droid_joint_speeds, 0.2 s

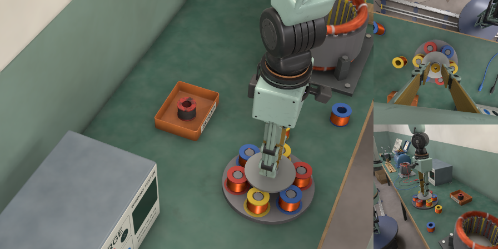R joints -48 40 128 1 12 -47, 424 441 95, 0 0 -100, -100 -7 0, 41. Torso joints 146. Camera -368 262 1066, 61 29 -74, 42 -91 -1

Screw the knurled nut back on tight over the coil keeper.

[0.00, 0.00, -0.01, 0.00, 0.01, -1.59, 0.77, 0.000]
